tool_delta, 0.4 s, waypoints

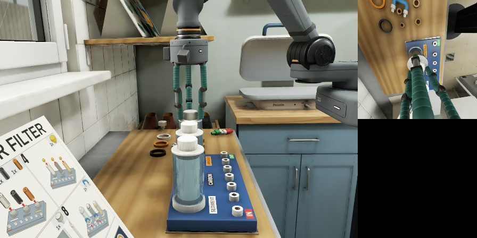R 27 180 796, 0 100 1, 85 0 53, 50. Base. Camera 1207, -1 24 97, 100 3 0

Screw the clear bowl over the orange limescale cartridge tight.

R500500500501500397500 B500500500
